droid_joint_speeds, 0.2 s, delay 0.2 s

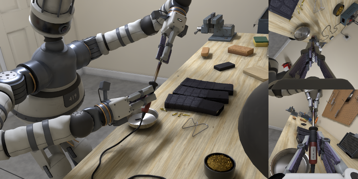R joints 97 62 101 110 -13 -23 75, 473 -69 113, 34 94 -1, 86 -31 40, 20. L joints 125 34 106 70 -49 -82 92, 481 53 197, 3 -76 -65, 70 -44 56, 5. Torso joints 402. Camera 853 -731 499, -48 76 -43, 86 50 -9

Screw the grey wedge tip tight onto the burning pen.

[0.15, -0.04, -0.10, -0.12, 0.02, -0.20, 0.22, 1.00, -0.15, -0.09, 0.37, -0.02, -0.27, -0.16, -1.80, 1.00, -0.004]
